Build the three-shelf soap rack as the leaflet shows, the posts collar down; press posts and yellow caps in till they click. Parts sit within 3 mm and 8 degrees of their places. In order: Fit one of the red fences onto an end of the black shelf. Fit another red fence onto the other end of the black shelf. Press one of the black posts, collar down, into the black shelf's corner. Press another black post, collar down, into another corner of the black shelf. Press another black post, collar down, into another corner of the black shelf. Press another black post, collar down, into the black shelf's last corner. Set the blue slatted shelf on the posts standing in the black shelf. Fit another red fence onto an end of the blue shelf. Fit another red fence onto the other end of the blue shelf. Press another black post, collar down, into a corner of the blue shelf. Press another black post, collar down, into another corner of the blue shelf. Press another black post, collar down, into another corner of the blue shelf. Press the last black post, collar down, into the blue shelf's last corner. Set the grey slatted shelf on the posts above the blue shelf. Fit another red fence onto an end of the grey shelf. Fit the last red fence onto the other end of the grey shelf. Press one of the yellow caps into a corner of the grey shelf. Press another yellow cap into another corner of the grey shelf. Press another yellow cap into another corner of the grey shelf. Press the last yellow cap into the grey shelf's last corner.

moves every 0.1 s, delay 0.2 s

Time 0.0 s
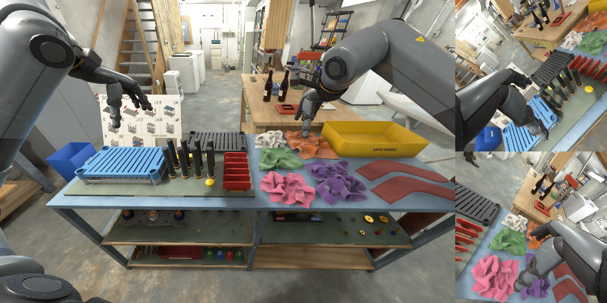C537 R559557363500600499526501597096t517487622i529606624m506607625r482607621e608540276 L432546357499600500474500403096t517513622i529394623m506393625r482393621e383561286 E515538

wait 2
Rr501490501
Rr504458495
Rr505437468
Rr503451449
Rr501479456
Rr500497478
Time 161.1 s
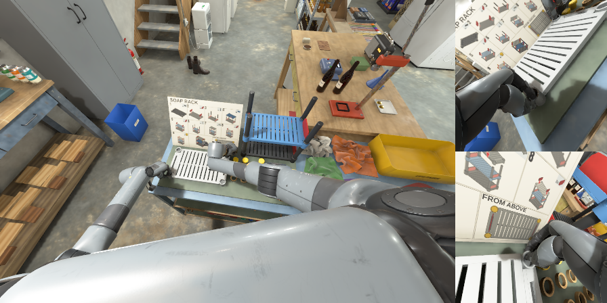C559 R501702371500600499569501572000t516542623i524554625m506555624r487541558e533605294 L415702337500600501452500413000t515457622i524446624m506456566r487459558e409613238 E490559

hold
R500494500 L500494500
R500487500 L500487500
R501477500 L501477499
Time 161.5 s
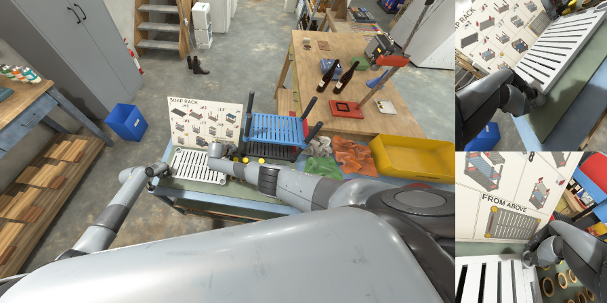C559 R501701371500600499569501572000t516542623i524554625m506555624r487542557e534606294 L415701337500600501452500413000t515458622i524446624m506456564r487458557e409613238 E490559

R501467499500500501500 L501467499
R501455500e533502504 L500456500
R502449500e530499505 L500450500
R502446500e524498505 L501448500
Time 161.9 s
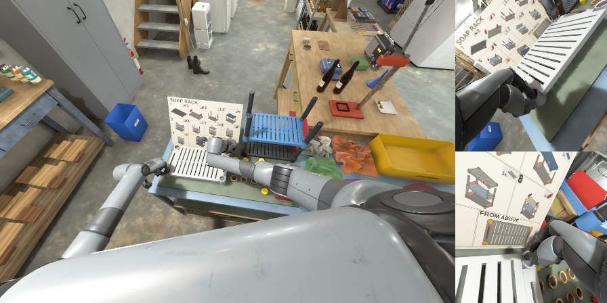C559 R501687371499600499569502572000t516542623i524554625m506554624r487542557e547608295 L415687337500600501452501413000t515458622i524446624m506456564r487458557e406611232 E490559

R502446500e518497504 L501447500
R502446500e514496505 L500446500
R502445500e511495507 L501446500
R503446500501501499500e508494508 L502447499t509470483m500499499
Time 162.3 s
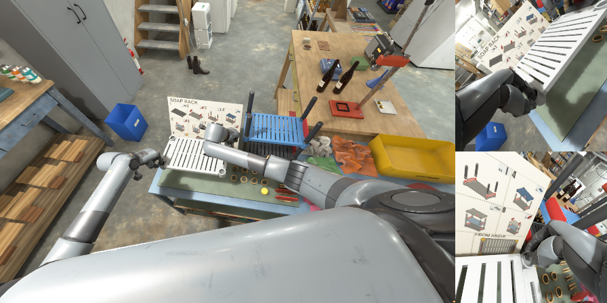C559 R501664371499600499569502573000t516542623i524554625m506554624r487542557e556607297 L415664337499600501452501412000t515457622i524446624m506456564r487458557e400607228 E490559

R503446500e506492509 L502446499
R504446500e504491510 L502446500
R505448501499500500500e503491510 L503449500
R505458501e502493509 L504459500
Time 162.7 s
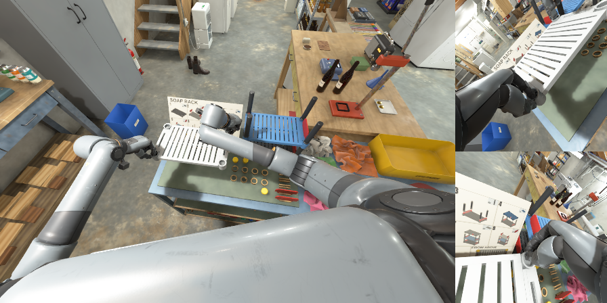C559 R502638371499600500569501573000t516542623i524554625m506554624r487542557e559604300 L417638337500600501452501412000t516457622i524446624m506455563r487458557e395603228 E490559

R506470500e502494507 L504470500
R504473501500500500500e506489510 L504474500
R505473501e525465528 L506474501499500500500
R517473503t507532483r500501500e536458529 L516472504
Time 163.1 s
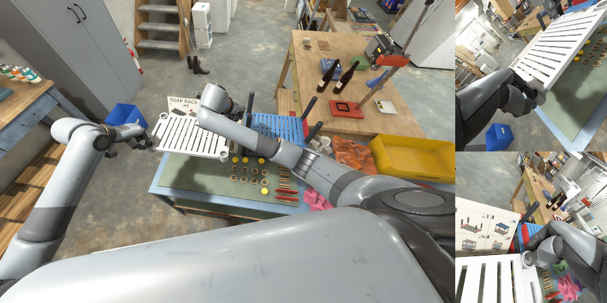C559 R504625371499600500569501573000t516542623i524554625m506554624r487542557e560600304 L418625337500600501452501412000t516457622i524446624m506455563r487458557e392600231 E490559

R531471508e535466516 L529470509
R540473513e533477505 L539473513
R546476517e532483498 L545477516
R548483518e531487493 L548483518
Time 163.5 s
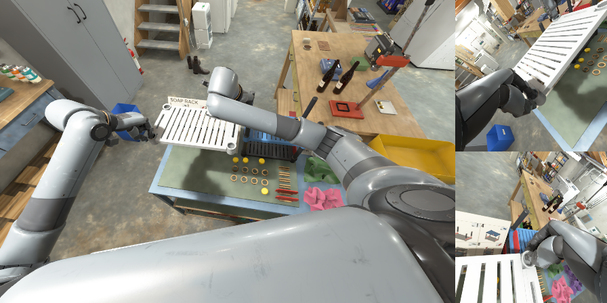C559 R515613374499600500569501573000t517542623i524554625m506554624r486543557e576585312 L429614340500600500452500412000t516458622i524446624m506455563r487458557e392599241 E490559

R549488519e530488491 L548488518500500500500
R549492519e529489489 L549493518
R550494518500500499500e528488488 L550495518
R550496517e525489487 L550496517
